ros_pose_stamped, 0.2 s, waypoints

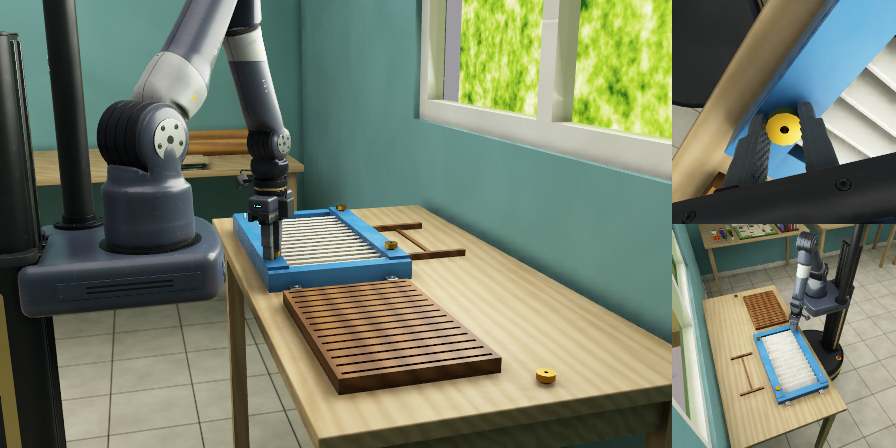R 299 206 39, 0 -1 -100, 60 80 0, 25. Base. Camera 48 -1173 448, 26 93 -24, 96 -27 0
pose: {position: {x: 0.2993, y: 0.2062, z: 0.0392}, orientation: {x: 0.319, y: 0.948, z: -0.002, w: 0.001}}
gripper: {position: 0.0254}
base: {forward: 0.0000, left: 0.0000, turn_left: 0.000}

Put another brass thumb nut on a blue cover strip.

pose: {position: {x: 0.2984, y: 0.2064, z: 0.0367}, orientation: {x: 0.555, y: 0.832, z: -0.003, w: 0.000}}
gripper: {position: 0.0170}
base: {forward: 0.0003, left: 0.0000, turn_left: 0.000}
